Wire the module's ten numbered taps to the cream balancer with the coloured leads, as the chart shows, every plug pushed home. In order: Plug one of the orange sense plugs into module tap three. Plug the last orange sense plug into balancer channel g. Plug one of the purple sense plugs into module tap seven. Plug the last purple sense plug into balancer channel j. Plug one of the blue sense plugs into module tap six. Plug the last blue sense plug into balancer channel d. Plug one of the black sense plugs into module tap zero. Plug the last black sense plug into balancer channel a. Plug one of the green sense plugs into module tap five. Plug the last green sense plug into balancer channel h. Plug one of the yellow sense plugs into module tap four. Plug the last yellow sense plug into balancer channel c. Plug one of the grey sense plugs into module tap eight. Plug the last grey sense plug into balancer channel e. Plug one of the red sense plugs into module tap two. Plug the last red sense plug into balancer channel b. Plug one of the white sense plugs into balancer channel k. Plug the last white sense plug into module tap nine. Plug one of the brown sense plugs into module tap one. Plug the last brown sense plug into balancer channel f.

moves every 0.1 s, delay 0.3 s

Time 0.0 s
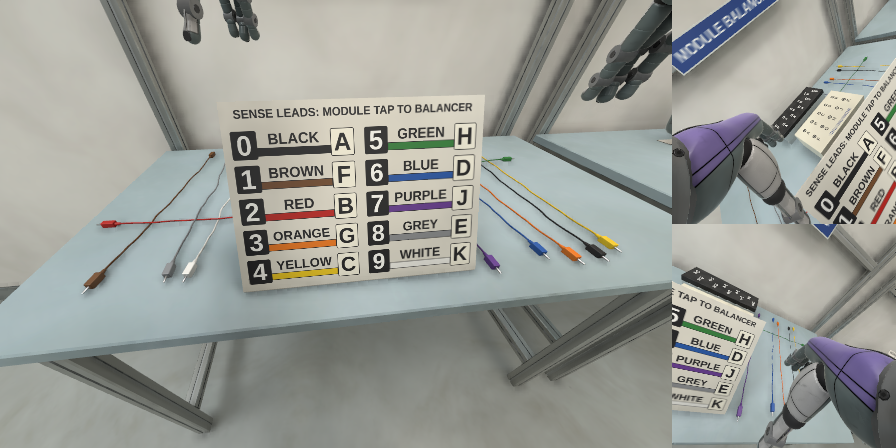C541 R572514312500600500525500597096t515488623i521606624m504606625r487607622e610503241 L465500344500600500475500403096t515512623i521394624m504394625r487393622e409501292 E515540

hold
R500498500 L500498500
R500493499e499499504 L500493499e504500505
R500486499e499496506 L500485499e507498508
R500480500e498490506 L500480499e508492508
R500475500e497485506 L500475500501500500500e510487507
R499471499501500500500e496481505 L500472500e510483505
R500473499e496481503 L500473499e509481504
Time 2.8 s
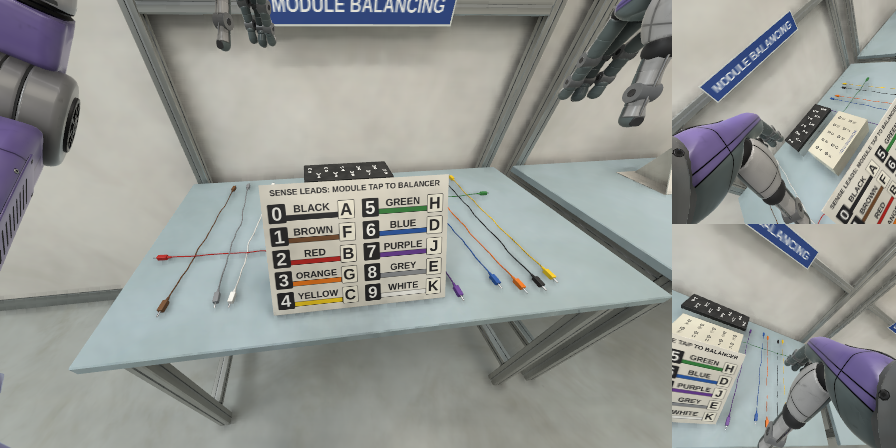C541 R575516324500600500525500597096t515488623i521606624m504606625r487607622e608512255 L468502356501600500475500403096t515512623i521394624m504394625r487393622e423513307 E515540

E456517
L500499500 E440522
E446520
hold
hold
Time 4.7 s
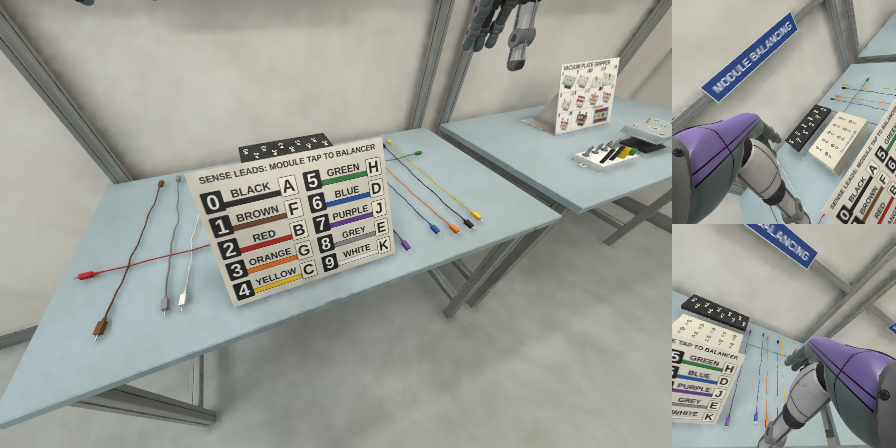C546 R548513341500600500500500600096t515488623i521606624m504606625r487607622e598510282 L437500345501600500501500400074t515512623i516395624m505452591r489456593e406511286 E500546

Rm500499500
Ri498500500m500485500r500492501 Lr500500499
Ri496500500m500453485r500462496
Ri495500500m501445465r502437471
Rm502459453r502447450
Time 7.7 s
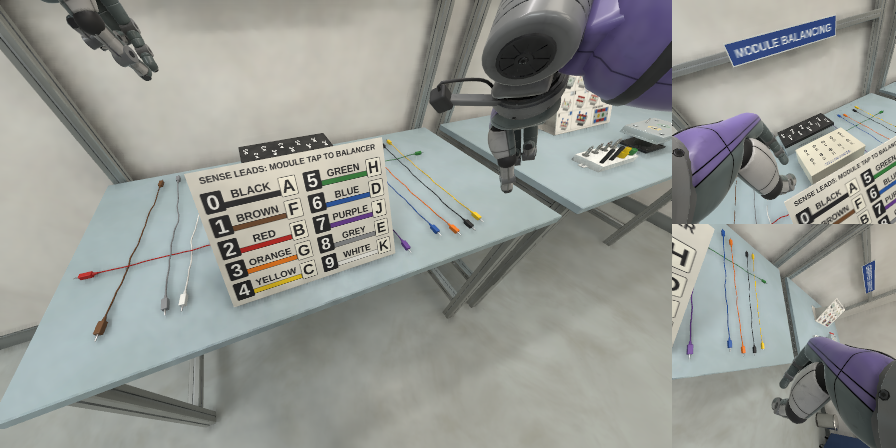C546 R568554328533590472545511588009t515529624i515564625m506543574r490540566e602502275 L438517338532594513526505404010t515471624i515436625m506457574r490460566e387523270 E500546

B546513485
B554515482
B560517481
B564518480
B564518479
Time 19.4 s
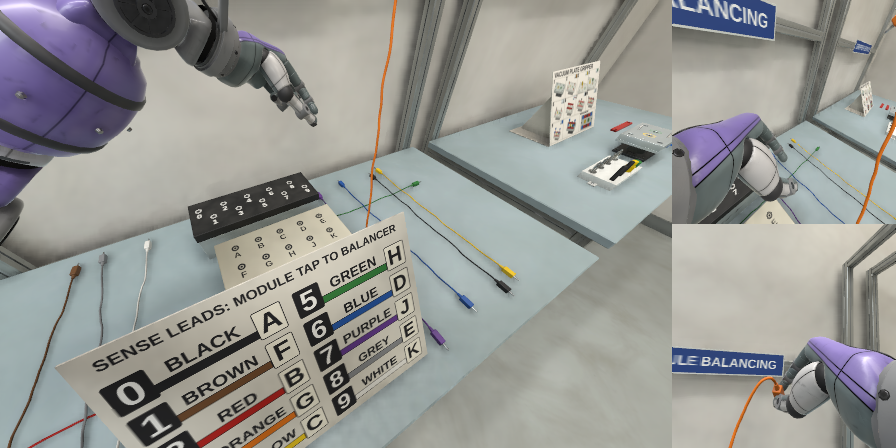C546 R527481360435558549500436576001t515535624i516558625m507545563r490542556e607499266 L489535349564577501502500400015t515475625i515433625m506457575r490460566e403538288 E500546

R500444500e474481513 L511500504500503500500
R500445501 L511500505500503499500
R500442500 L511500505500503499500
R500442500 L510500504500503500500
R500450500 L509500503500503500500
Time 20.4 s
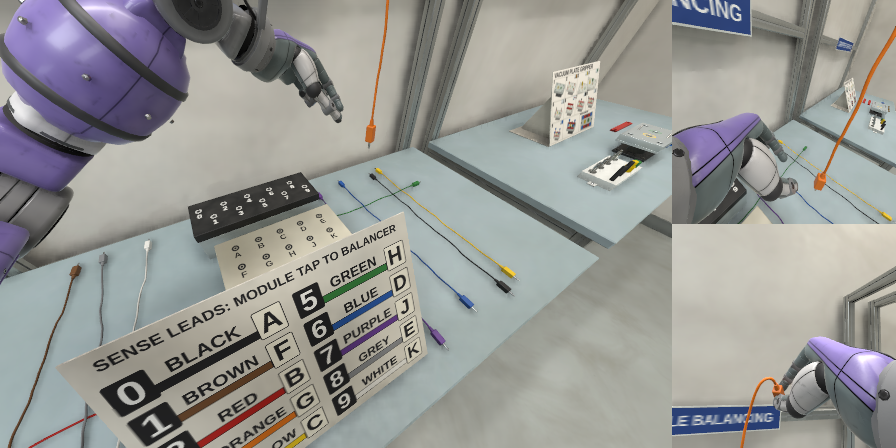C546 R527427360435559549499436577001t515535624i516558625m507545563r490542556e573475275 L500536353564576494492500400015t515475625i515433625m506457575r490460566e413538294 E500546

hold
hold
hold
hold
hold
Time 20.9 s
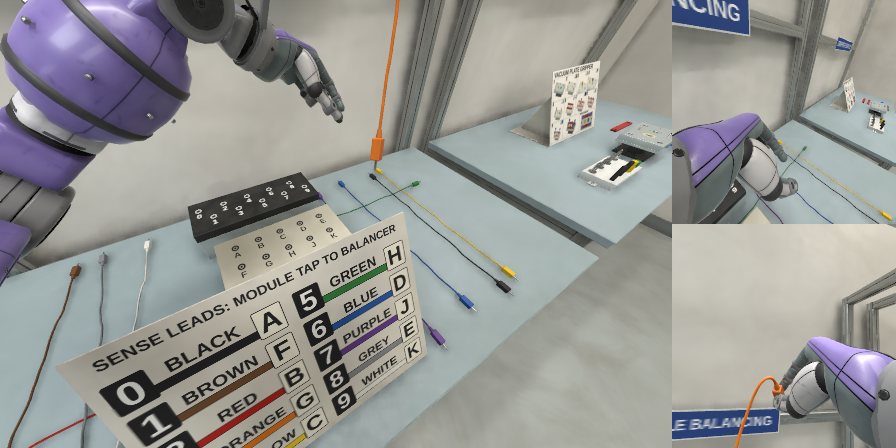C546 R527426360435558549500435576001t515535624i516558625m507545563r490543556e572474275 L500535353564576494491500400015t515475625i515433625m506457575r490460566e413538294 E500546

hold
hold
hold
hold
hold
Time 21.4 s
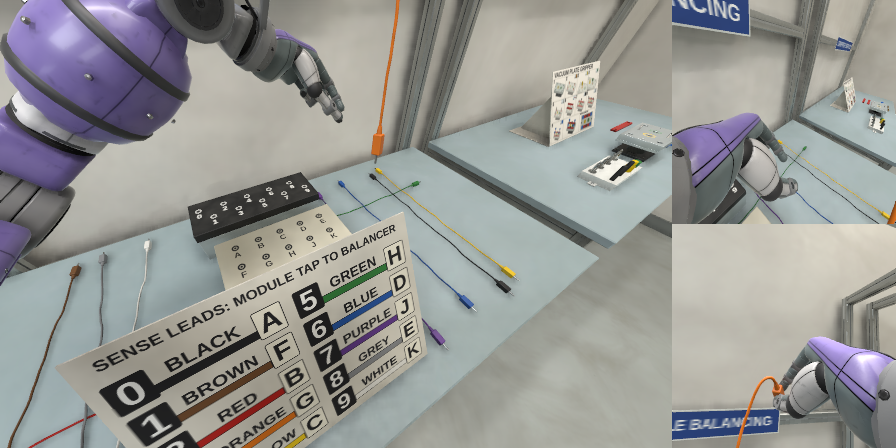C546 R527426360435558549500435576001t515535624i516558625m507545563r490543556e572474275 L500535353564576494491500400015t515475625i515433625m506457575r490460566e413538294 E500546

hold
hold
hold
hold
hold
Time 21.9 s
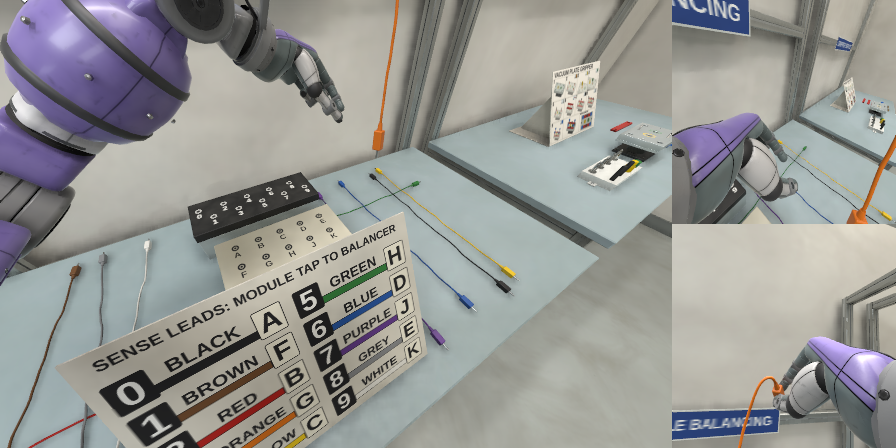C546 R527426360435558549500435576001t515535624i516558625m507545563r490543556e572474275 L500535353564576494491500400015t515475625i515433625m506457575r490460566e413538294 E500546

hold
hold
hold
hold
hold
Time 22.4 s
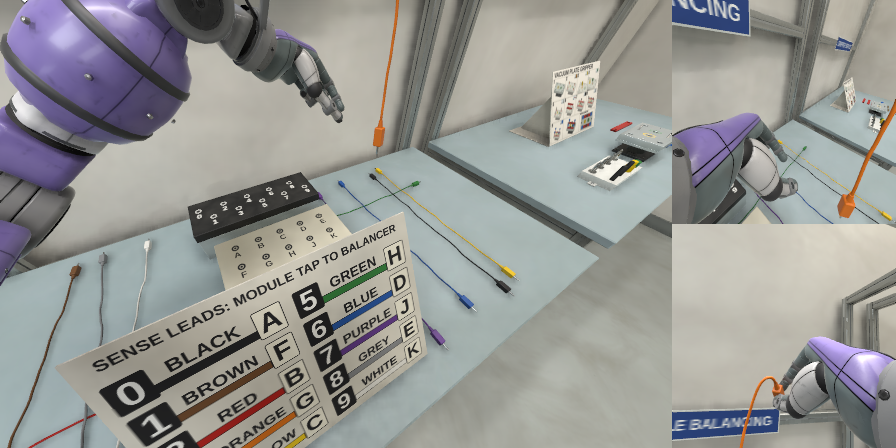C546 R527426360435558549500435576001t515535624i516558625m507545563r490543556e572474275 L500535353564576494491500400015t515475625i515433625m506457575r490460566e413538294 E500546

hold
hold
hold
hold
hold
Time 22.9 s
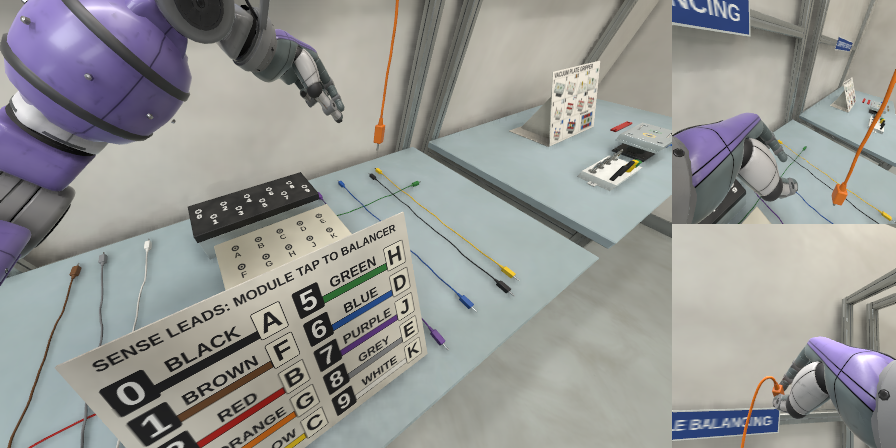C546 R527426360435558549500435576001t515535624i516558625m507545563r490543556e572474275 L500535353564576494491500400015t515475625i515433625m506457575r490460566e413538294 E500546

hold
hold
hold
hold
hold
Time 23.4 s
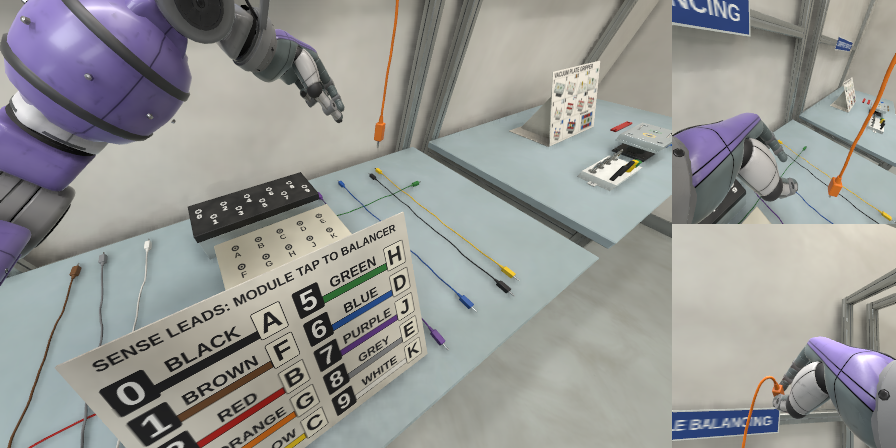C546 R527426360435558549500435576001t515535624i516558625m507545563r490543556e572474275 L500535353564576494491500400015t515475625i515433625m506457575r490460566e413538294 E500546

hold
hold
hold
hold
hold
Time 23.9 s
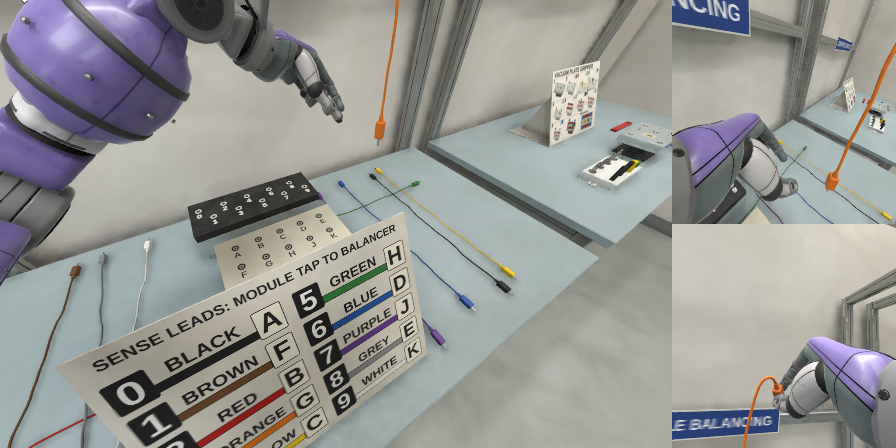C546 R527426360435558549500435576001t515535624i516558625m507545563r490543556e572474275 L500535353564576494491500400015t515475625i515433625m506457575r490460566e413538294 E500546

hold
hold
hold
hold
hold
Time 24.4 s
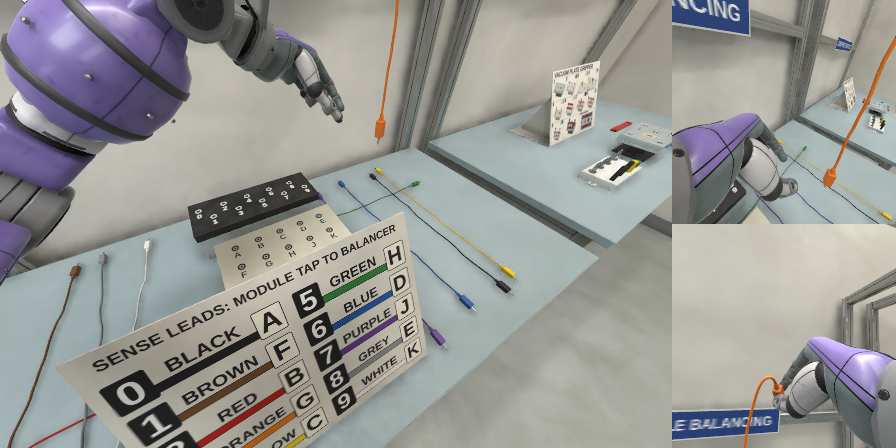C546 R527426360435558549500435576001t515535624i516558625m507545563r490543556e572474275 L500535353564576494491500400015t515475625i515433625m506457575r490460566e413538294 E500546

hold
hold
hold
hold
hold
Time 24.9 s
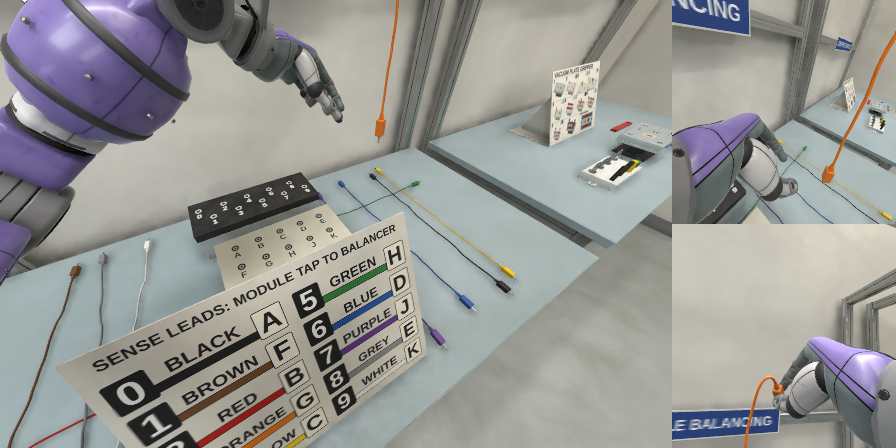C546 R527426360435558549500435576001t515535624i516558625m507545563r490543556e572474275 L500535353564576494491500400015t515475625i515433625m506457575r490460566e413538294 E500546

hold
hold
hold
hold
hold
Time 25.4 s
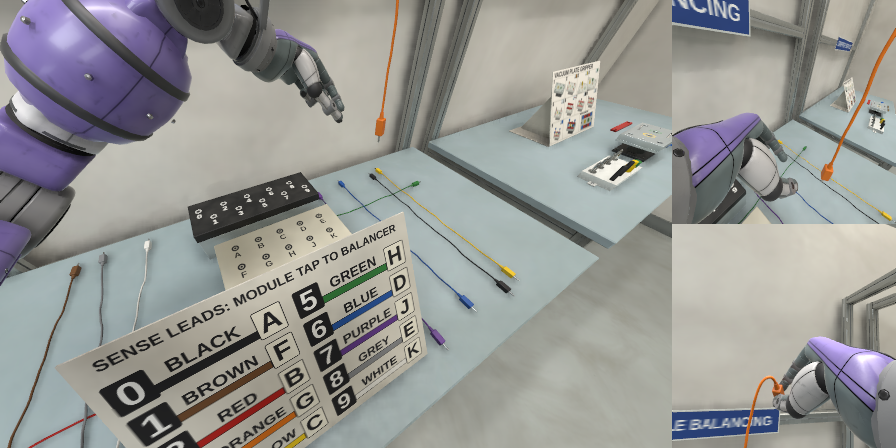C546 R527426360435558549500435576001t515535624i516558625m507545563r490543556e572474275 L500535353564576494491500400015t515475625i515433625m506457575r490460566e413538294 E500546

hold
hold
hold
hold
hold
hold
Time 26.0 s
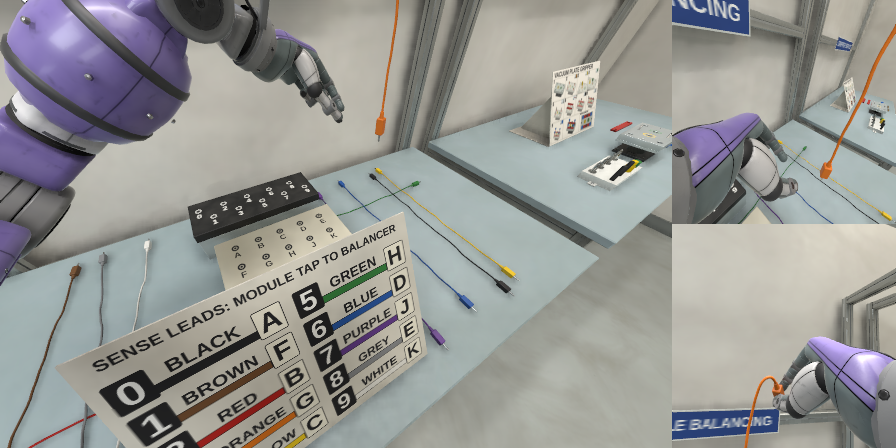C546 R527426360435558549500435576001t515535624i516558625m507545563r490543556e572474275 L500535353564576494491500400015t515475625i515433625m506457575r490460566e413538294 E500546

hold
hold
hold
hold
hold
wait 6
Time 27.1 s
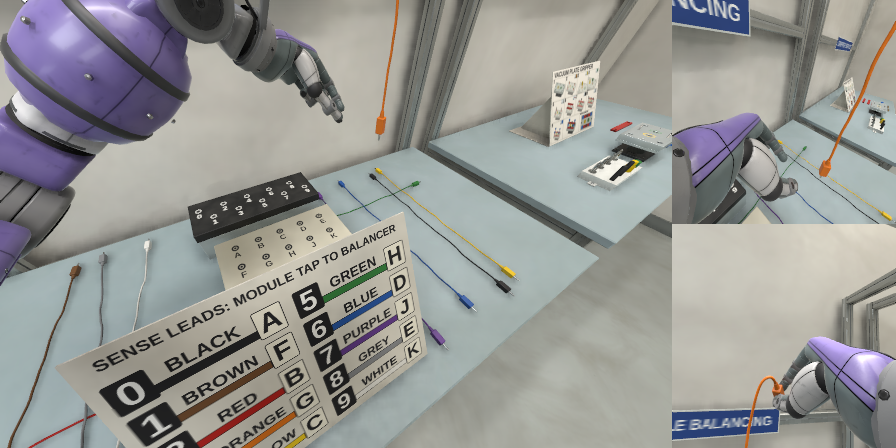C546 R527426360435558549500435576001t515535624i516558625m507545563r490543556e572474275 L500535353564576494491500400015t515475625i515433625m506457575r490460566e413538294 E500546

hold
hold
hold
hold
hold
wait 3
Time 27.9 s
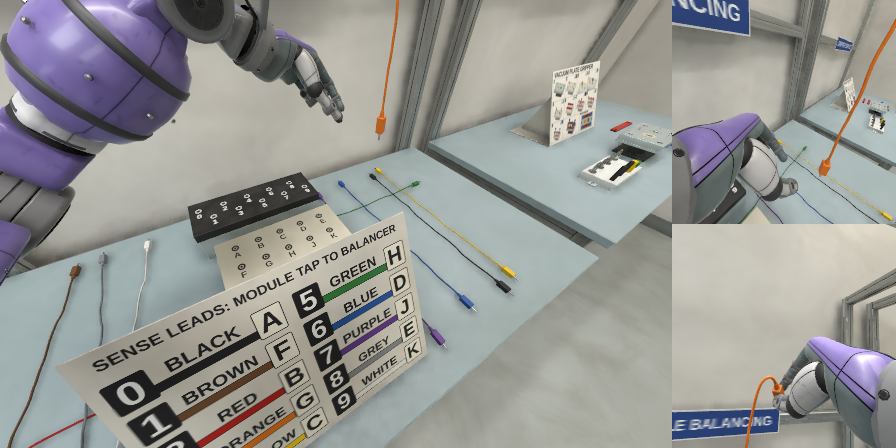C546 R527426360435558549500435576001t515535624i516558625m507545563r490543556e572474275 L500535353564576494491500400015t515475625i515433625m506457575r490460566e413538294 E500546

hold
hold
hold
hold
hold
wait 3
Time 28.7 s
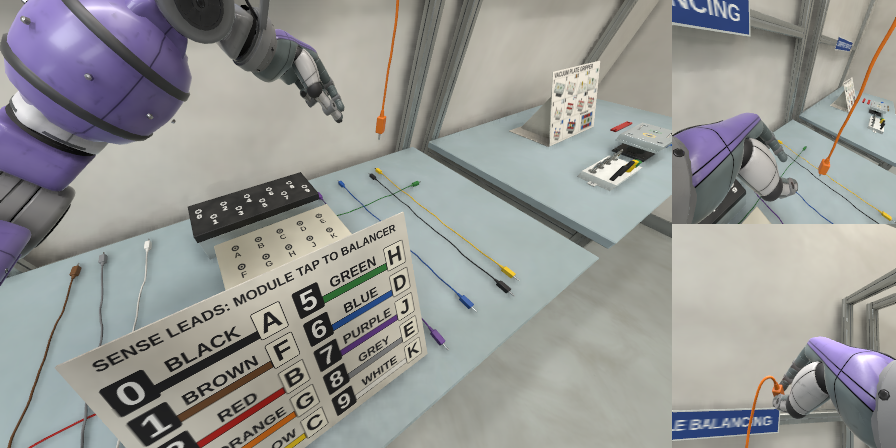C546 R527426360435558549500435576001t515535624i516558625m507545563r490543556e572474275 L500535353564576494491500400015t515475625i515433625m506457575r490460566e413538294 E500546

hold
hold
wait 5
L503501501500503500500
L506501503501507500500
L510503505501512500500
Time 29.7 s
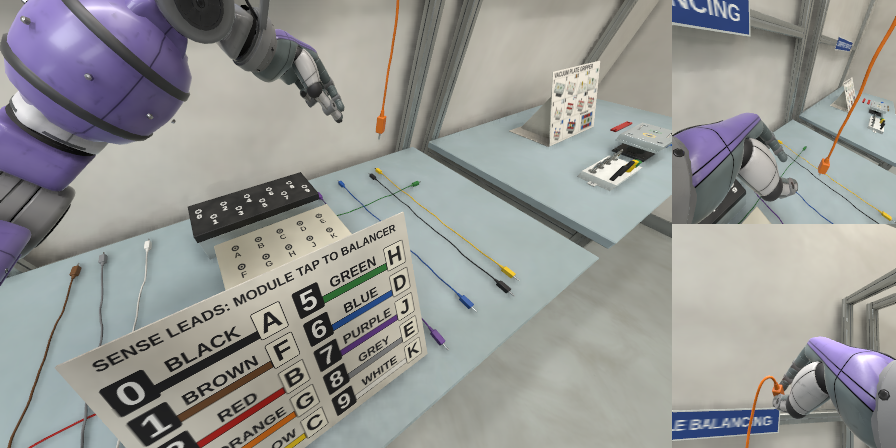C546 R527426360435558549500435576001t515535624i516558625m507545563r490543556e572474275 L500535353564576494491500400015t515475625i515433625m506457575r490460566e413538294 E500546

L512504506500516500500
L515505506500518500500
L515504507500518499500
L515504507500518500500
L514504507500517500500
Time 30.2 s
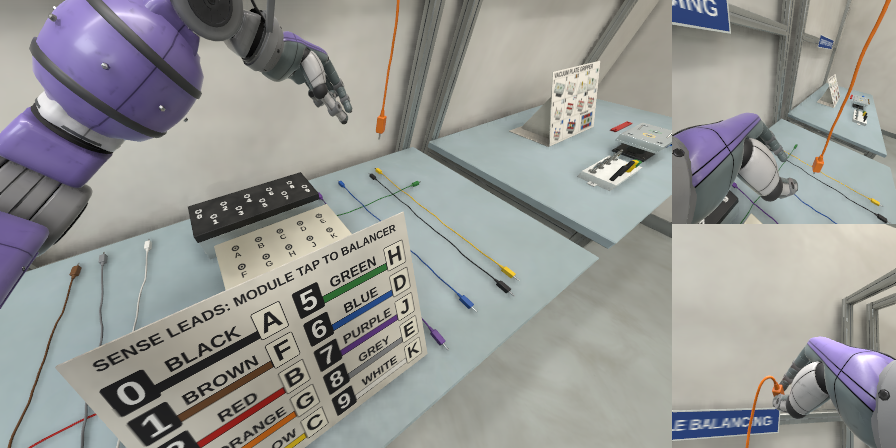C546 R527426360435558549500435576001t515535624i516558625m507545563r490543556e572474275 L503537354562577485476500403015t515475625i515433625m506457575r490460566e417539296 E500546

L512503505501514500500e520494507
L508502503501510499500
R500500499
L501501500
hold
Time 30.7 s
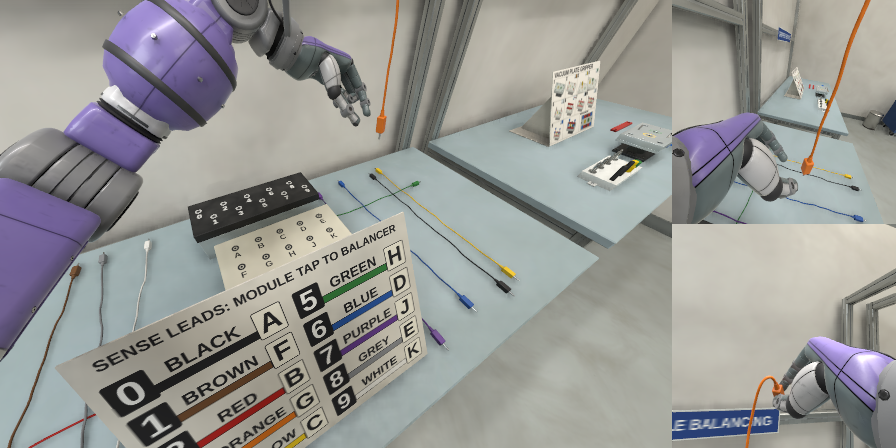C546 R527426360435558549500435576001t515535624i516558625m507545563r490543556e572474275 L510539357555576467448500415015t515475625i515433625m506457575r490460566e429538301 E500546

hold
hold
hold
hold
hold
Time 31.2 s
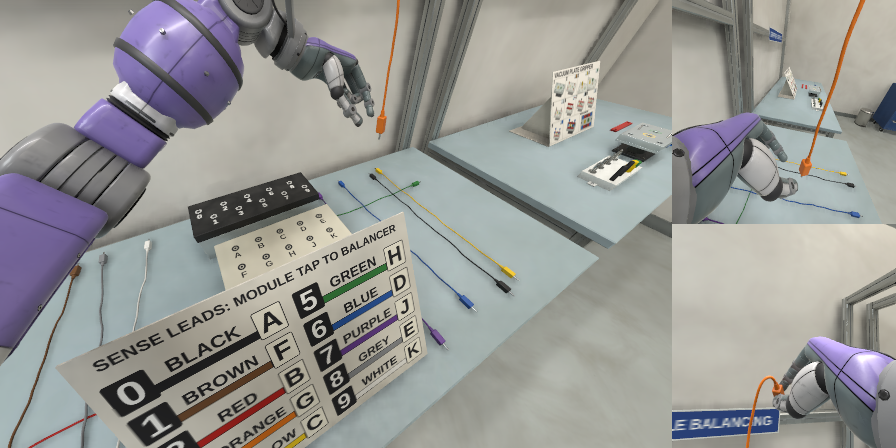C546 R527427360435558549500435576001t515535624i516558625m507545563r490543556e573475275 L511539357554576465444501417015t515475625i515433625m506457575r490460566e430537301 E500546

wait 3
L504501498t500497499
L508502495500500501500t500498500i500501501
L512503492t500495499i500502500m500500499r500500499
L514502490t500500501i500501500r500500499
L512501492t500501500r500501500
